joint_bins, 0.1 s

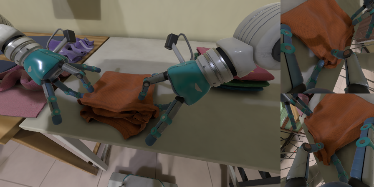R joints 55 40 -77 117 -115 40 -6, 321 15 48, -3 71 -70, -1 -70 -71, 28, tips 0 -21 123, 96 0 109, 0 20 123, -95 0 109. L joints 34 70 -58 120 -81 44 -53, 333 187 42, -3 -70 -72, 0 -72 70, 27, tips 0 21 123, 95 0 109, 0 -20 123, -94 0 111. Torso joints 410. Base. Head 9 46. Camera 157 12 243, 69 10 -72, 15 -99 0

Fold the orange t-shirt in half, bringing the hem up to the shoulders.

128 131 128 130 130 129 127 54 128 128 128 128 128 128 128 128 128 128 128 128 128 130 129 128 129 130 127 54 128 128 128 128 128 128 128 128 128 127 128 127 128 128 128 128 128 128
